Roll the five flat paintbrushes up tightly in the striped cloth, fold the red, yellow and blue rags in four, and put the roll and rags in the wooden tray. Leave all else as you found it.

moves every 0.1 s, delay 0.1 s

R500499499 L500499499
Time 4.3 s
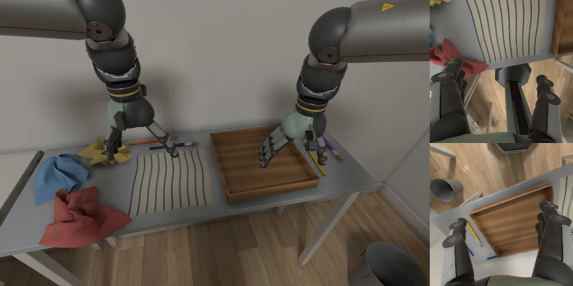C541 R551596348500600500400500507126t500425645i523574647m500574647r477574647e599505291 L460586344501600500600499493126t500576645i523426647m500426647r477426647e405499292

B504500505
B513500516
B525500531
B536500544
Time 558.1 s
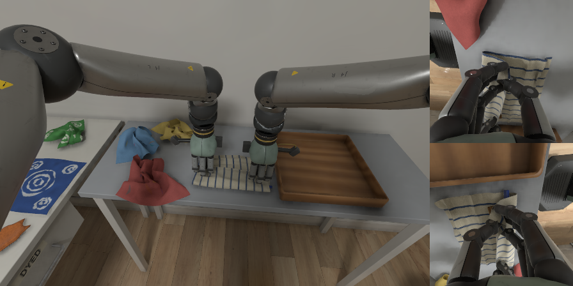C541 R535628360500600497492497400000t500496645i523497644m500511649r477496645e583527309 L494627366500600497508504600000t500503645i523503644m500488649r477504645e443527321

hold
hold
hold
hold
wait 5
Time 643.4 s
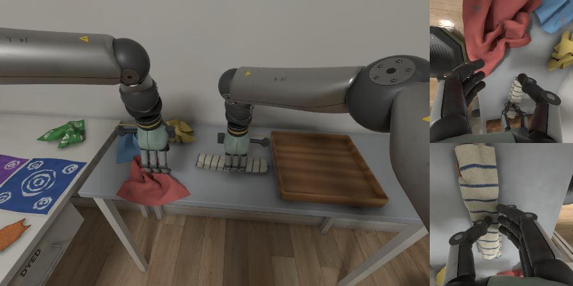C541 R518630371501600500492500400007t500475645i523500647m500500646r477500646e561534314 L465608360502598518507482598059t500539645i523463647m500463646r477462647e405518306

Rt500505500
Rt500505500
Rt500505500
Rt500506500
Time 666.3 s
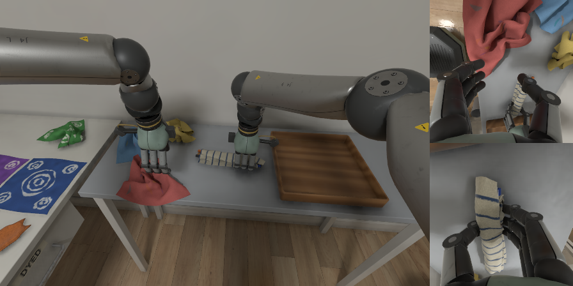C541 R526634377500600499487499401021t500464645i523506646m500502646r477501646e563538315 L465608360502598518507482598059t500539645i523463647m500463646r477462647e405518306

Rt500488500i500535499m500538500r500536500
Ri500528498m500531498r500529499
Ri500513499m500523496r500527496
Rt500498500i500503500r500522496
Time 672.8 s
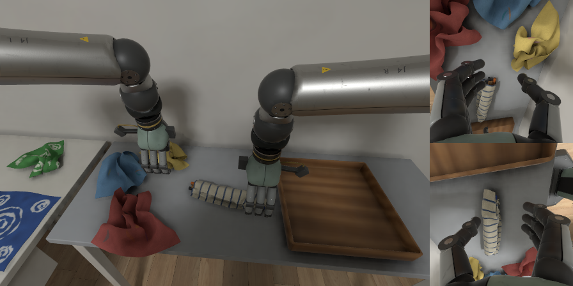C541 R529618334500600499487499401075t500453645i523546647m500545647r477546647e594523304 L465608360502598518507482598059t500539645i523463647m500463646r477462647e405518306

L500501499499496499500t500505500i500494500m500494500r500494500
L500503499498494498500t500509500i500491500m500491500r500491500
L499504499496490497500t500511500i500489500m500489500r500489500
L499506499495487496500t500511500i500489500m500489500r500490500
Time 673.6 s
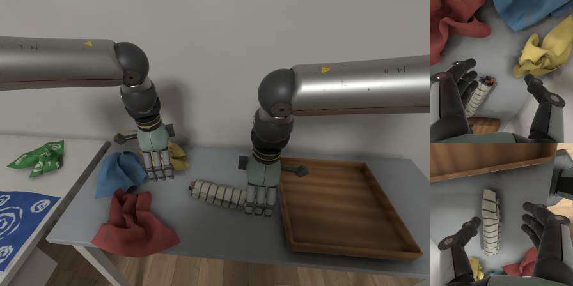C541 R529618334500600499487499401075t500453645i523546647m500545647r477546647e594523304 L464612360506600508481493598088t500553645i523447647m500448647r477448647e405522308

L499507498494486496500
L498507498494485496500
L498507499494485496500
L499507499495486496500
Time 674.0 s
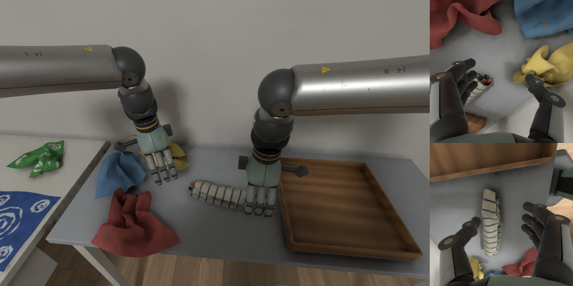C541 R529618334500600499487499401075t500453645i523546647m500545647r477546647e594523304 L463616359511599500459504591088t500554645i523447647m500448647r477447646e403527309

L499507498495486496500
L499508498494485496500e496509501
L499507499494485496500e497509501
L499507499494485495500e495510500
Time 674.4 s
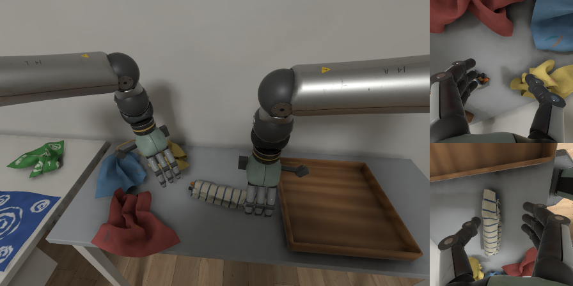C541 R529618334500600499487499401075t500453645i523546647m500545647r477546647e594523304 L463620359518598495441515579089t500554645i523447647m500448647r477447646e401531309

L499508498494485495500
L498507498494485496500
L499507498494486496500
L499507499494486496500
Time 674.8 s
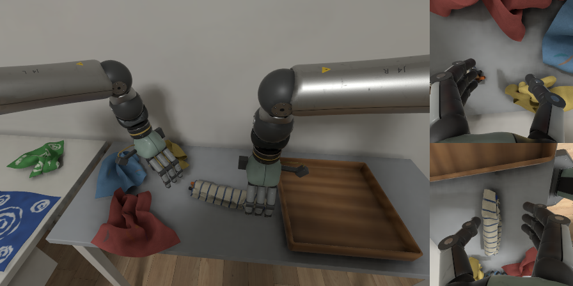C541 R529618334500600499487499401075t500453645i523546647m500545647r477546647e594523304 L462623359526596491426526562089t500554645i523447647m500448647r477447646e398535309

L499508498494486496500
L499507498494485496500
L499507498494485496500
L500509498495486496500
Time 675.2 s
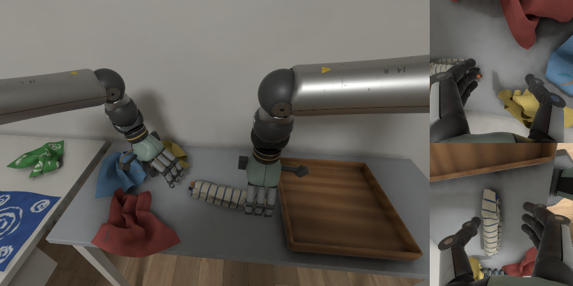C541 R529618334500600499487499401075t500453645i523546647m500545647r477546647e594523304 L462627358534593488416536542089t500554645i523447647m500448647r477447646e394541308

L501512498496488496500
L503520496497493498500
L506530493
L507535492t500503500
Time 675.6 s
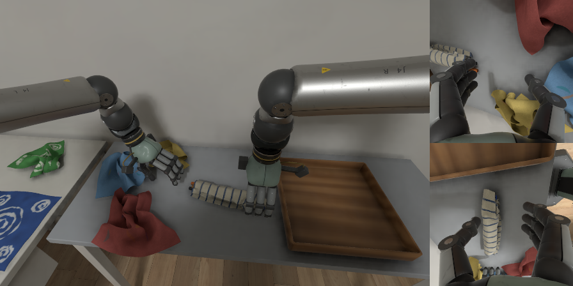C541 R530618334500600499487499401075t500453645i523546647m500545647r477546647e594523305 L462629360539592491412540525087t500553645i523447647m500448647r477447646e392545307

L508537492
L500501502499500499500t500502502i500501500m500501500r500501500
Lt500503504
Lt500502503
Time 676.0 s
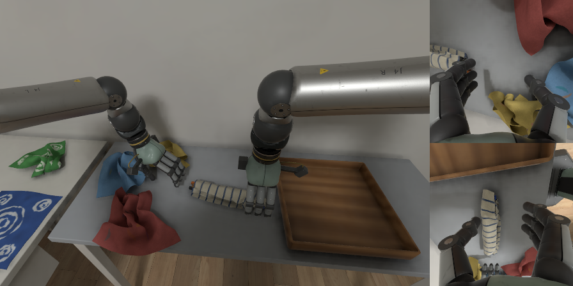C540 R529618335500600499487499401075t500453645i523546647m500545647r477546647e594524306 L461630361530595493408531525087t500553643i523447647m500448647r477447646e395543310

Lt500500501
hold
L500502497
L500501499
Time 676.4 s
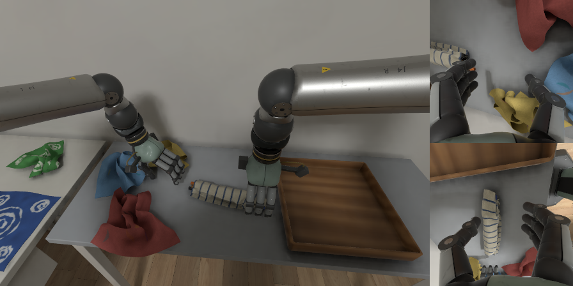C541 R529617334500600499487499401075t500453645i523546647m500545647r477546647e594523305 L462629361534594493410535525087t500553645i523448647m500448647r477448646e393544308

L500500499
hold
L500499498t500505500i500497500m500497500r500497500
L501498498t500509500i500494500m500494500r500494500
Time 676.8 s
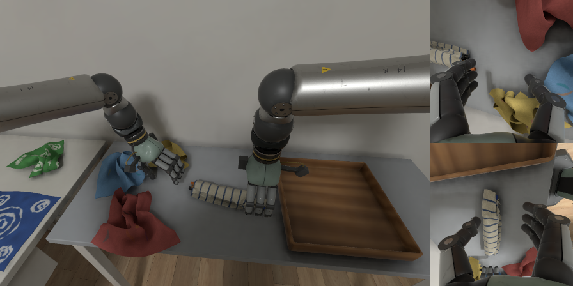C541 R529618334500600499487499401075t500453645i523546647m500545647r477546647e594523304 L462629361535593492410536525087t500553645i523448647m500448647r477448646e393544307

L501498498501500501500t500510500
L500499498501500504500t500509499r500497500
L501500498502501506500t500507499
L502501497502501508500t500504499
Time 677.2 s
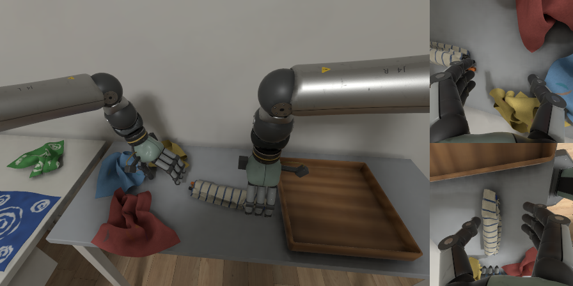C541 R529617334500600499487499401075t500453645i523546647m500545647r477546647e594523304 L462628360533594493409534525100t500560645i523442647m500443647r477442646e393544307

L502502496503500510500t500499500
L503502496503500511500t500497500
L502502497503500511500
L502502497503500511500e520489510
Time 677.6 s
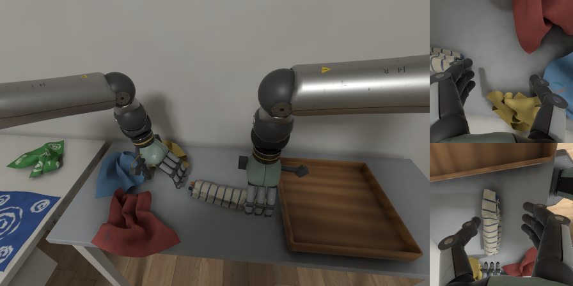C541 R530617334500600499487499401075t500453645i523546647m500545647r477546647e594523304 L462630359520598496406520526102t500562645i523442647m500443647r477442646e398541310

L502503496503500511500e523485510
L503503496503500511500t500499500e523485509
L504502497502500509500e522491509
L506501496501500506500
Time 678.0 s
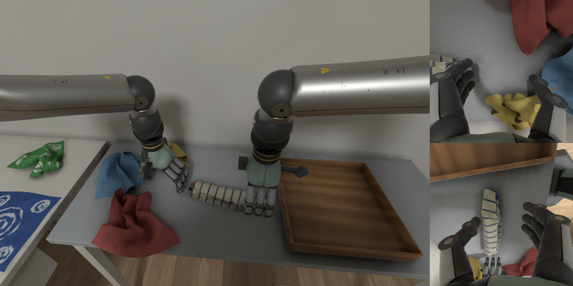C541 R529618334500600499487499401075t500453645i523546647m500545647r477546647e594523304 L463632358504600500404504527100t500561645i523442647m500443647r477442646e406536314

L507501496501500503500
L508501496
L509499496
L509499496
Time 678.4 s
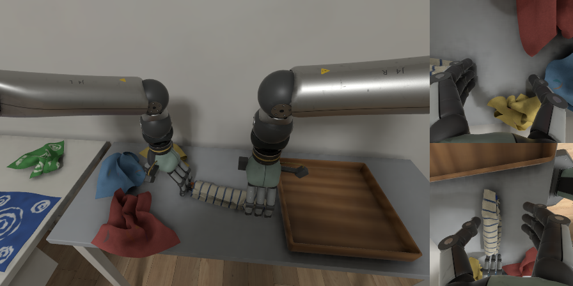C541 R529618334500600499487499401075t500453645i523546647m500545647r477546647e594523304 L465633357498600501404498527100t500560645i523442647m500443647r477442646e411535316

L509500497
L508500497
L506500497
L504499498
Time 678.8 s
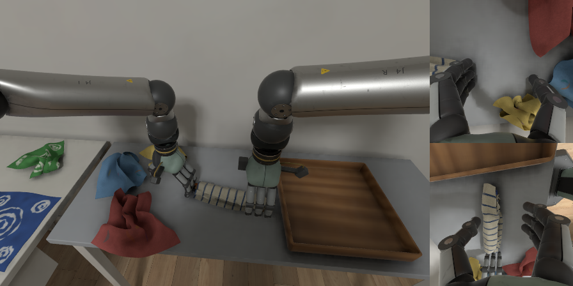C541 R529618334500600499487499401075t500453645i523546647m500545647r477546647e594523304 L469633356498600501404498527100t500560645i523442647m500443647r477442646e413535317

L503499498
hold
hold
hold
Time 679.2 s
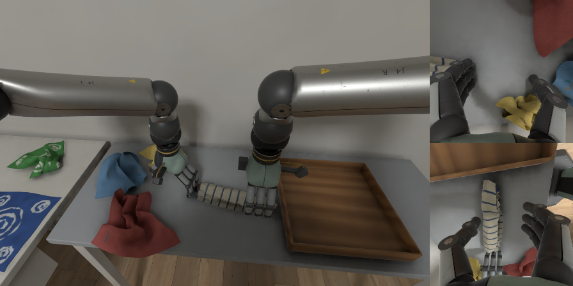C541 R529618334500600499487499401075t500453645i523546647m500545647r477546647e594523304 L470633356498600501404498527100t500560645i523442647m500443647r477442646e414535317

hold
hold
L499500499
hold
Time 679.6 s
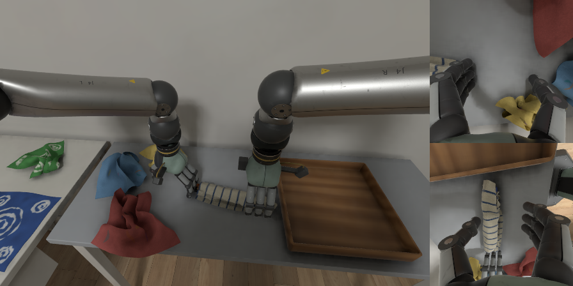C541 R529618334500600499487499401075t500453645i523546647m500545647r477546647e594523304 L470633356498600501404498527100t500560645i523442647m500443647r477442646e414535317

L499499499
hold
hold
R502500498498500500500
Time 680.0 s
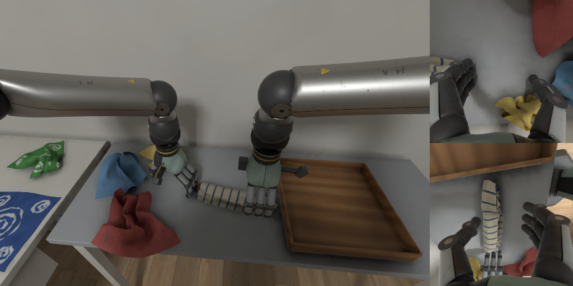C541 R529618334500600499487499401075t500453645i523546647m500545647r477546647e594523304 L470633356498600501404498527100t500560645i523442647m500443647r477442646e414535317

R504501498496499501500e499497499
R508503497493498501500e498494498
R512503496489498501500e498499500
R514505495486497502500e498505503
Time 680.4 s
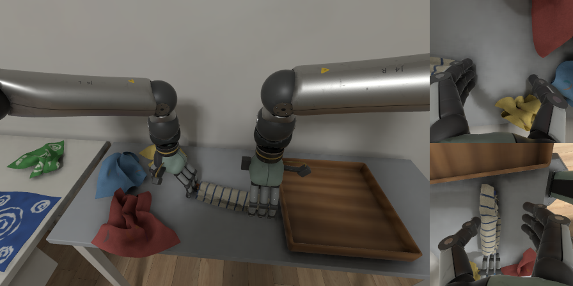C541 R532619333500600491489491401075t500453645i523546647m500545647r477546647e594522304 L470633356498600501404498527100t500560645i523442647m500443647r477442646e414535317

R514508495485497502500e494504504
R510512496489498502500e492501504
R506514496495499501500e494504504
R503512497 L500499499
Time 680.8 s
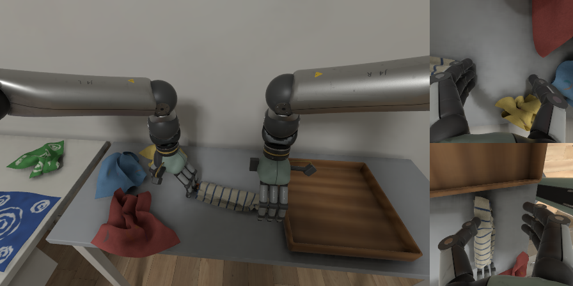C541 R537623331498596473493473404075t500453645i523546647m500545647r477546647e592523305 L470633356498600501404498527100t500560645i523442647m500443647r477442646e414535317

R501509498
hold
hold
hold
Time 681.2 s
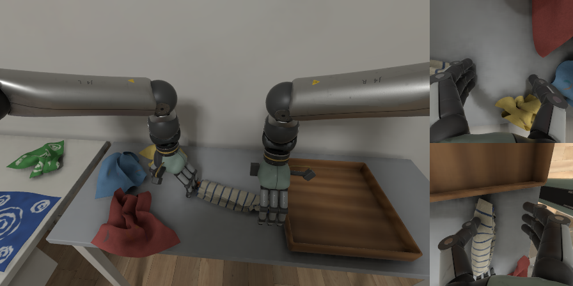C541 R537626331498596473493473404075t500453645i523546647m500545647r477546647e592524306 L470633356498600501404498527100t500560645i523442647m500443647r477442646e414535317

hold
hold
R499499499
hold
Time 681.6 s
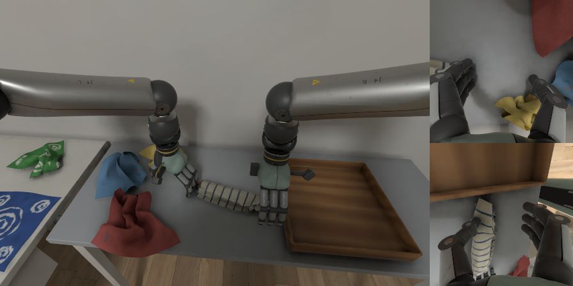C541 R537626331498596473493473404075t500453645i523546647m500545647r477546647e592524306 L470633356498600501404498527100t500560645i523442647m500443647r477442646e414535317

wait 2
R500500499
R500501499
R500501498
R500501498
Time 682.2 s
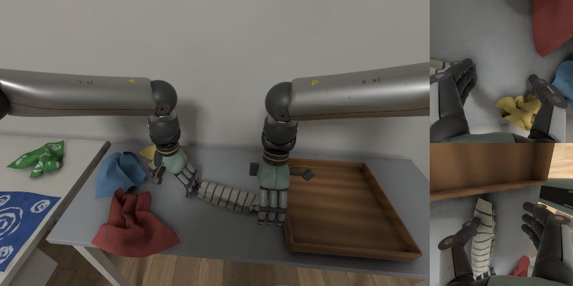C541 R537627331498596473493473404075t500453645i523546647m500545647r477546647e592525306 L470633356498600501404498527100t500560645i523442647m500443647r477442646e414535317

R501501498
R501501499
R500501499
R500501498
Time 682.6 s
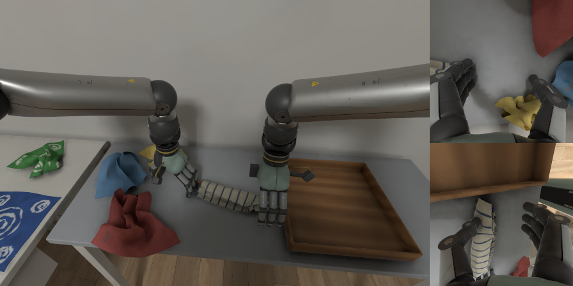C541 R537627331498596473493473404075t500453645i523546647m500545647r477546647e592525306 L470633356498600501404498527100t500560645i523442647m500443647r477442646e414535317

R500501498
R500501499
R500501499
R500501498
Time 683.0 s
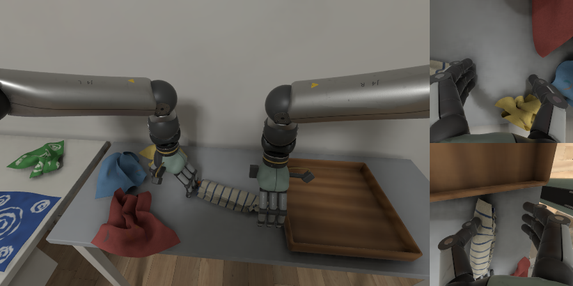C541 R537628331498596473493473404075t500453645i523546647m500545647r477546647e592525306 L470633356498600501404498527100t500560645i523442647m500443647r477442646e414535317

R500501498
R500501499
R501501499
hold
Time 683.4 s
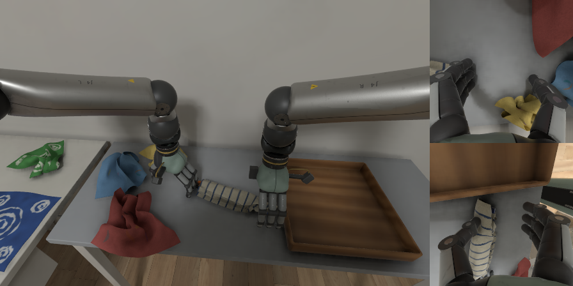C541 R537629330498596473493473404075t500453645i523546647m500545647r477546647e592526306 L470633356498600501404498527100t500560645i523442647m500443647r477442646e414535317

hold
hold
hold
R500500498
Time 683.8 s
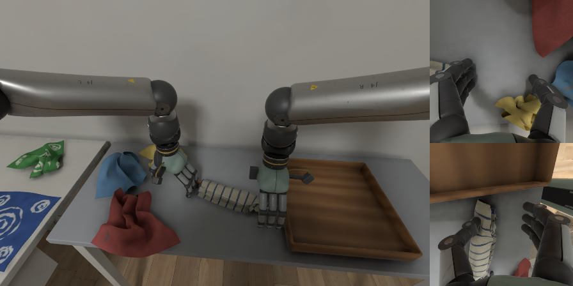C541 R537629330498596473493473404075t500453645i523546647m500545647r477546647e592526306 L470633356498600501404498527100t500560645i523442647m500443647r477442646e414535317

hold
R500501498
R500501499
R500501499
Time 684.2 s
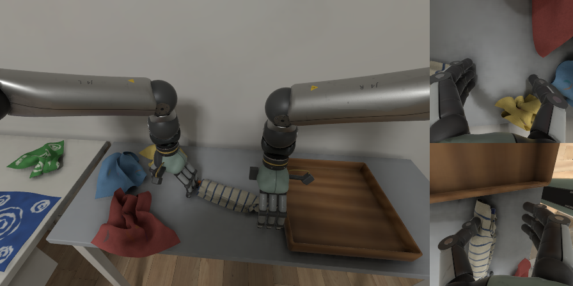C541 R537629330498596473493473404075t500453645i523546647m500545647r477546647e592526306 L470633356498600501404498527100t500560645i523442647m500443647r477442646e414535317

R500501498
R500501498
hold
R500500499
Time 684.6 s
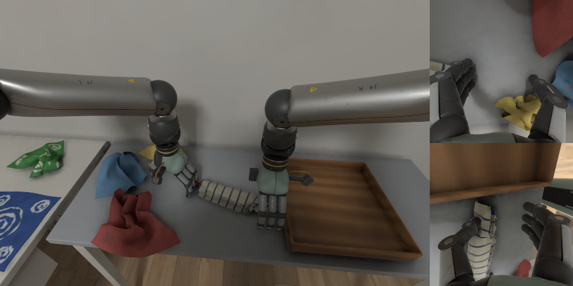C541 R537630330498596473493473404075t500453645i523546647m500545647r477546647e592527306 L470633356498600501404498527100t500560645i523442647m500443647r477442646e414535317

hold
hold
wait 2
R500500499
R500501498 L501499502500502501500
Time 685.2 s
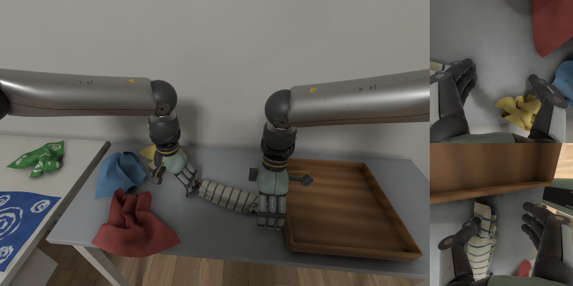C541 R537630330498596473493473404075t500453645i523546647m500545647r477546647e592527306 L470633356498600501404498527100t500560645i523442647m500443647r477442646e414535317

R500503497 L502499507500504502500
R500503497 L504499509500506501500
R501503497 L505500508500506501500
R500503497 L504500505
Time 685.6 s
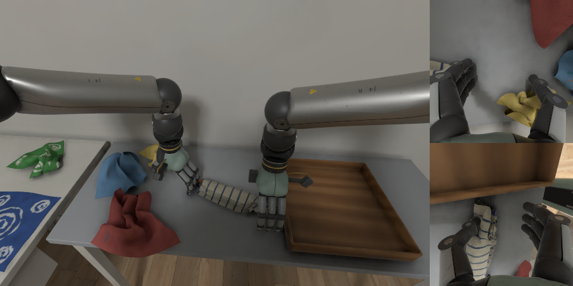C541 R537631329498596473493473404075t500453645i523546647m500545647r477546647e593527307 L471633359497600501406497533100t500560645i523442647m500443647r477442646e417535318

R500503498 L502500501500501500500
R501504498
L500499499
Rt500499501 L501499499
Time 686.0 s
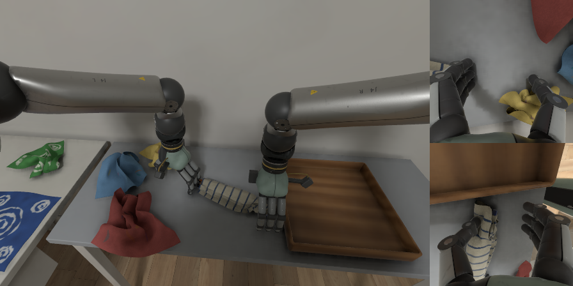C541 R537631330498597474493474404075t500453644i523546647m500545647r477546647e593527307 L472633360496600501406496535100t500560645i523442647m500443647r477442646e419535319

L502499499
Rt500498501 L503499498
R500503497 L504499497
L505500497
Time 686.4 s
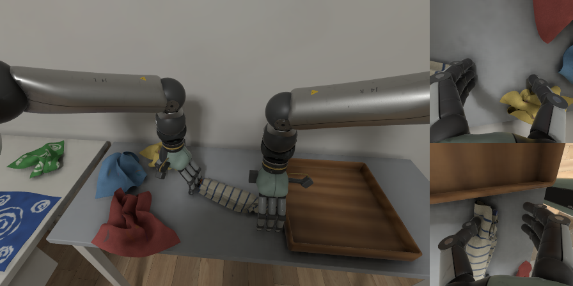C541 R537631330498597475493474404075t500453645i523546647m500545647r477546647e593527307 L473633360496600501406496535100t500560645i523442647m500443647r477442646e419535319

L505500498
L504499498
L504499497
L504499497
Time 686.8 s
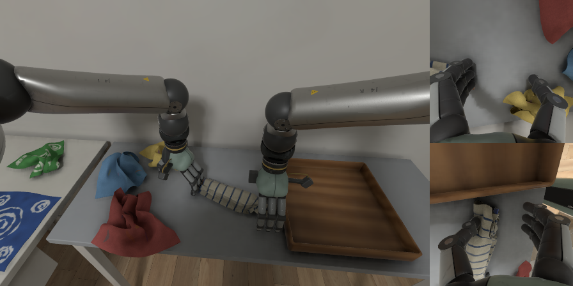C541 R537631330498597475493474404075t500453645i523546647m500545647r477546647e593527307 L474633359496600501406496535100t500560645i523442647m500443647r477442646e420535320

L504499498
L504499498
L503499498r500499500
hold
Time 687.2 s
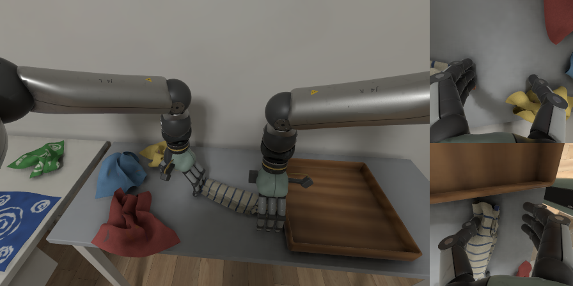C541 R537631330498597474493474404075t500453645i523546647m500545647r477546647e593527307 L476633358496600501406496535100t500560645i523442647m500443647r477443647e421535320

L501499499
hold
hold
Rt500498500
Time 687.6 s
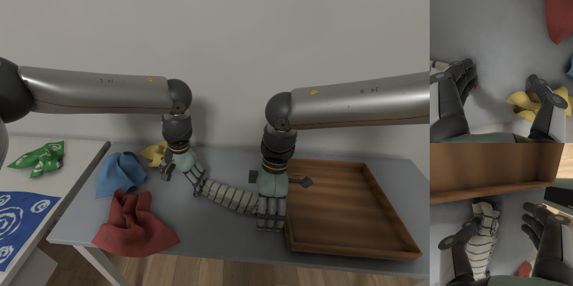C541 R537631330498597474493474404075t500453645i523546647m500545647r477546647e593527307 L476633358496600501406496535100t500560645i523442647m500443647r477442647e421535320

Lr500499500
hold
hold
hold
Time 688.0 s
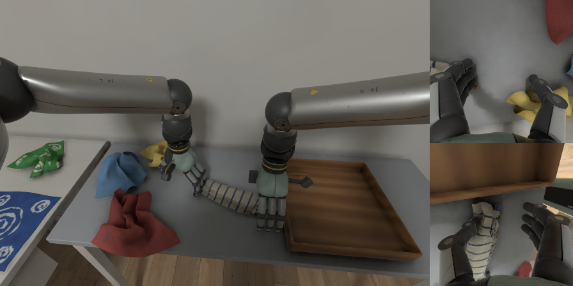C541 R537631329498597474493474404076t500452645i523546647m500545647r477546647e593527307 L476633358496600501406496535100t500560645i523442647m500443647r477442647e421535320

Rt500498501 Lr500499500
Lm500499500
hold
hold
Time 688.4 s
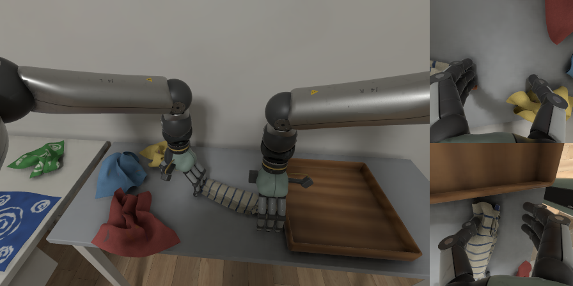C541 R537631330498597474493474404076t500452645i523546647m500545647r477546647e593527307 L476633358496600501406496535100t500560645i523442647m500442647r477442647e421535320

hold
hold
Rt500498500
hold
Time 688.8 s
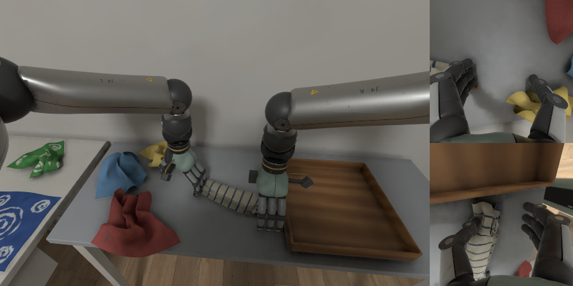C541 R537631330498597475493474404076t500452645i523546647m500545647r477546647e593527307 L476633358496600501406496535100t500560645i523442647m500442647r477442647e421535320

hold
hold
hold
hold
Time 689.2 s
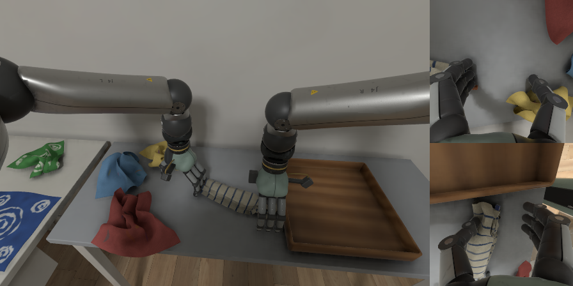C541 R537631329498597474493474404076t500452645i523546647m500545647r477546647e593527307 L476633358496600501406496535100t500560645i523442647m500442647r477442647e421535320

hold
hold
Lr500501500
Lr500501500
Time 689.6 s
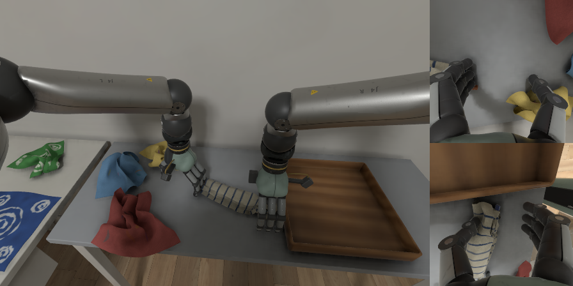C541 R537631329498597474493474404076t500452645i523546647m500545647r477546647e593527307 L476633358496600501406496535100t500560645i523442647m500442647r477442647e421535320

hold
hold
hold
Lr500499500
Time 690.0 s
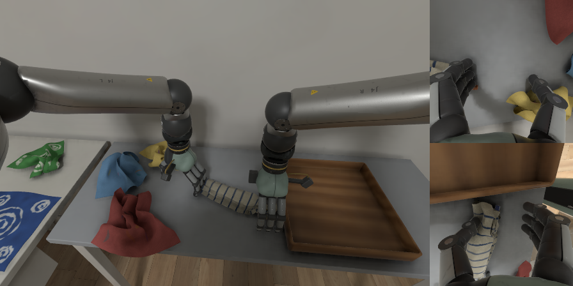C541 R537631329498597474493474404076t500452645i523546647m500545647r477546647e593527307 L476633358496600501406496535100t500560645i523442647m500442647r477442647e421535320

hold
hold
hold
hold
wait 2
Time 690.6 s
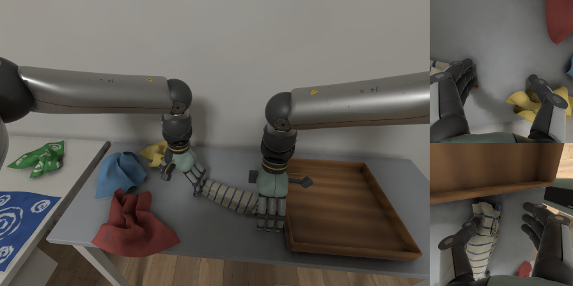C541 R537631329498597474493474404076t500452645i523546647m500545647r477546647e593527307 L476633358496600501406496535100t500560645i523442647m500442647r477442647e421535320

Rt500498500 Lm500500499
Ri500499500m500499500 Lt500499500
R501503498t500503500i500497500m500498500r500497500 L498499500t500496500i500503500m500503500r500504500
R501501498i500498500r500498500 L495498501t500492500i500507500m500507500r500507500e499496499
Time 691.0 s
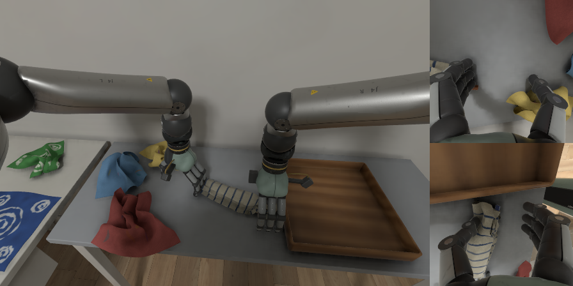C541 R537631329498597474493474404076t500452645i523546647m500545647r477546647e593527307 L476633358496600501406496535100t500560645i523442647m500442646r477442647e421535320

R500497499t500501500 L492495503500502500500t500490501i500510500m500510501r500510500e498491497
R500493500t500502500i500499500m500499500r500499500 L490491503500505500500t500490500i500511500m500511500r500511500e497486495
R500488501t500507500i500496500m500496500r500496500 L490488503500509500500i500511500m500511500r500511500e498485495
R500485501t500501500i500499500m500499500r500499500 L493487501500513499500t500494500i500510500m500511500r500510500e498488496
